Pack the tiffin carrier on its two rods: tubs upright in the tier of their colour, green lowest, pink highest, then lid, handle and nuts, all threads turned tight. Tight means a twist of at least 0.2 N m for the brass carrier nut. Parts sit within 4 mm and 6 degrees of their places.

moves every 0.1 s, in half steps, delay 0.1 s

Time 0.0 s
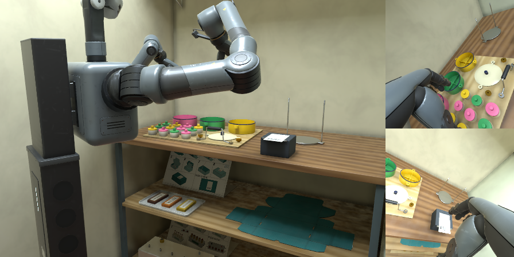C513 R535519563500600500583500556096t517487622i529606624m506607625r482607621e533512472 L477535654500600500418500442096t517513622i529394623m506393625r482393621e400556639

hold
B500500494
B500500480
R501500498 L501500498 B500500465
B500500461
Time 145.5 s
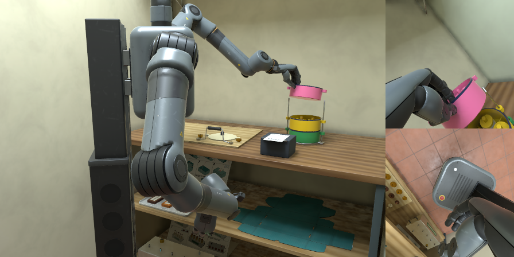C513 R512639507501536593476591465035t517521624i526572625m506573624r485573621e483559402 L617534626547586521422552465000t517459622i524443624m506443625r486439620e496464615

R498542499e500540500 Le485524494
R498540499e500540500 Le485524494
R499538497e498540499 Le486524493
R501536498e498540499 Le487522491
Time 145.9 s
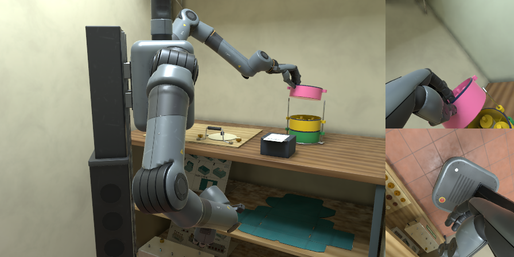C513 R512648507500536593476591465035t517521624i526572625m506573624r485573621e483568402 L617534626547586522422552465000t517459622i524443624m506443625r486439620e493469613

R500532500e501536498 Le490520490
R498528499e501530498 L498496499e491516492
R498524499e500524500 Le492514494
R500518500e499518502 L499498497m500516490r500501500e495512497
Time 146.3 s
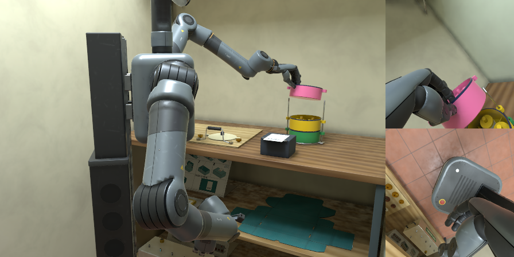C513 R512655507501536593476591465035t517521624i526572625m506573624r485573621e483574401 L617534626547586522422552465000t517459622i524443624m506443625r486439620e491472611

R500514500e500514500 Le497510498
R498508499 L498498499
hold
hold
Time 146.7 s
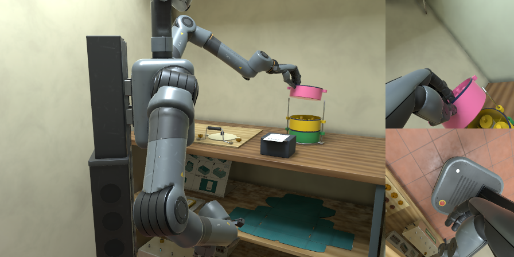C513 R512658507501536593476591465035t517521624i526572625m506573624r485573621e483576401 L617534626547586522422552465000t517459622i524443624m506443625r486439620e491473610

hold
hold
L498508496504498493500
L497518491511496488500e499532526
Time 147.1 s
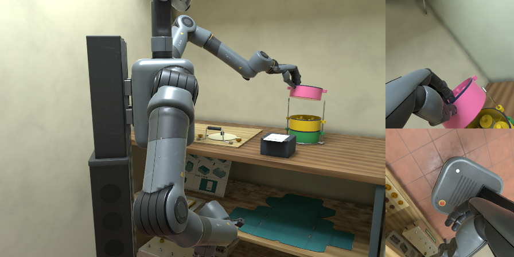C513 R512658507501536593476591465035t517521624i526572625m506573624r485573621e483576401 L617534626547585522422552465000t517459622i524443624m506443625r486439620e491474611

L496526488515494481500e503540531
L496530488516494480500e514534522
L496534488514496483500
L497532491510498490500
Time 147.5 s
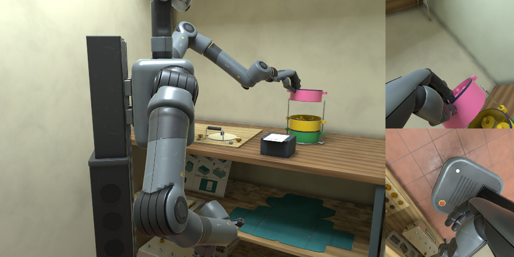C513 R512658507501537593476590465035t517521624i526572625m506573624r485573621e483576401 L617541624556576533430564468000t517459622i524443624m506443625r486439620e494481615

R500500500 L499518494504500493500
L499504497t505475488m500517489
L498498499
hold
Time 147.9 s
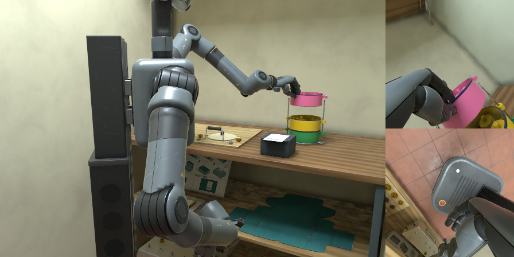C513 R512658507501536593476590465035t517521624i526572625m506573624r485573621e483576402 L617545623558574535433567469000t517459622i524443624m506443625r486439620e496482615

L498498499
L497504498503500499500
L497510498504500498500
L498514499504500498500
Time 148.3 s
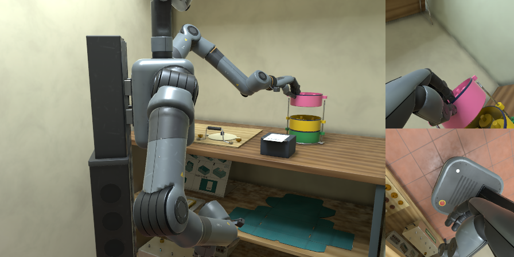C513 R512658507501536593476591465035t517521624i526572625m506573624r485573621e483576402 L617546623558574535432567470000t517459622i524443624m506443625r486439620e496482615

L498514499
hold
L498500499
hold
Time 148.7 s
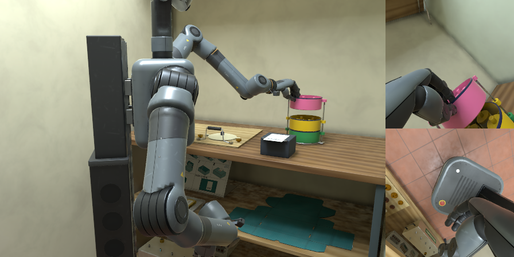C513 R512658507501536593476590465035t517521624i526572625m506573624r485573621e483576402 L617549623558573536433568470000t517459622i524443624m506443625r486439620e498483615

hold
L498516499
L498534499501502498500
L500542500t505476489e517520504
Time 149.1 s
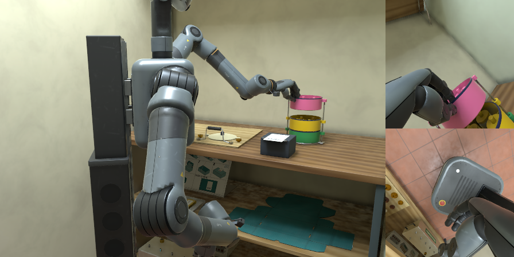C513 R512658507501536593476591465035t517521624i526572625m506573624r485573621e483576402 L617552623558573536432568471000t517459622i524443624m506443625r486439620e500484615

L500538500e514526507
L498528499
L498514499
L498504496
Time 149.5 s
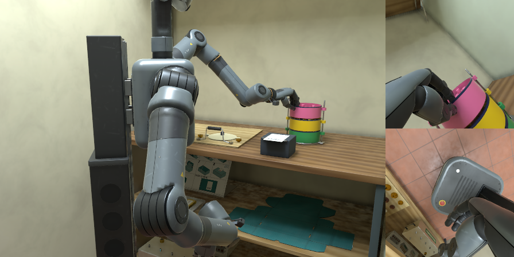C513 R512658507501537593476590465035t517521624i526572625m506573624r485573621e483576402 L617560623558573535432568471000t517459622i524443624m506443625r486439620e502487615

hold
hold
hold
L499500502500500500500t502487496i499511496m500509495
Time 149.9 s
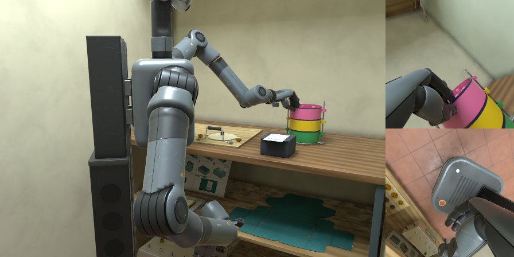C513 R512658507501536593476591465035t517521624i526572625m506573624r485573621e483576402 L617560623558573535432568471000t517459622i524443624m506443625r486439620e503488615

Lt500501500i500501500m500501500r500501500
Li500499500m500499500r500499500
Lt500501500i500499500m500499500r500498500
Lt500501500i500499499m500498499r500497500
Lt500502500i500498499m500498499r500496500
